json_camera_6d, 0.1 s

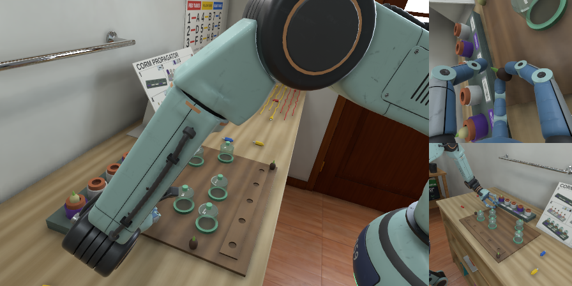R -170 134 603, -8 3 100, -8 100 -3, 27, tips 0 -30 147, 15 8 147, -17 9 148. Base. Camera 481, 11 -86 -49
{"arm": {"position": [-0.170, 0.134, 0.603], "rotation": [0.994, 0.078, 0.078, -0.075, 0.997, -0.033], "gripper": 0.027, "thumb": [0.000, -0.030, 0.147], "index": [0.015, 0.008, 0.147], "middle": [-0.017, 0.009, 0.148]}, "base": [0.000, 0.000, 0.000]}

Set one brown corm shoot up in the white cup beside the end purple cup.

{"arm": {"position": [-0.170, 0.139, 0.604], "rotation": [0.993, 0.081, 0.080, -0.091, 0.987, 0.133], "gripper": 0.023, "thumb": [0.000, -0.030, 0.147], "index": [0.012, 0.008, 0.146], "middle": [-0.013, 0.008, 0.147]}, "base": [0.000, 0.000, 0.000]}
